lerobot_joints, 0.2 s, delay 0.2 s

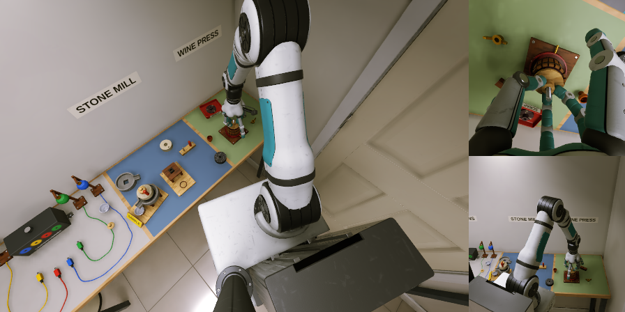R joints 6 35 112 0 33 -84, 545 -50 86, 0 0 -100, 21 98 0, 17, tips 0 -15 146, 89 -29 145, 11 15 146, -9 13 147, -89 -29 145. Torso joints 773. Camera 2 163 850, 43 -17 -89, -37 -93 0
{"j1.pos": 6.0, "j2.pos": 34.9, "j3.pos": 112.3, "j4.pos": -0.1, "j5.pos": 32.7, "j6.pos": -83.8, "grip.pos": 11, "thumb_x.pos": 0.0, "thumb_y.pos": -15.2, "thumb_z.pos": 145.9, "index_x.pos": 89.0, "index_y.pos": -29.1, "index_z.pos": 144.9, "middle_x.pos": 11.2, "middle_y.pos": 14.9, "middle_z.pos": 146.3, "ring_x.pos": -9.3, "ring_y.pos": 13.5, "ring_z.pos": 146.7, "little_x.pos": -89.1, "little_y.pos": -29.1, "little_z.pos": 144.9, "t1.pos": 773.2}

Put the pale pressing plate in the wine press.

{"j1.pos": 5.9, "j2.pos": 35.7, "j3.pos": 112.3, "j4.pos": -0.2, "j5.pos": 31.8, "j6.pos": -83.8, "grip.pos": 1, "thumb_x.pos": 0.0, "thumb_y.pos": -8.4, "thumb_z.pos": 142.2, "index_x.pos": 89.4, "index_y.pos": -29.2, "index_z.pos": 145.0, "middle_x.pos": 6.8, "middle_y.pos": 9.5, "middle_z.pos": 143.0, "ring_x.pos": -4.5, "ring_y.pos": 8.9, "ring_z.pos": 143.3, "little_x.pos": -89.4, "little_y.pos": -29.2, "little_z.pos": 144.9, "t1.pos": 773.2}
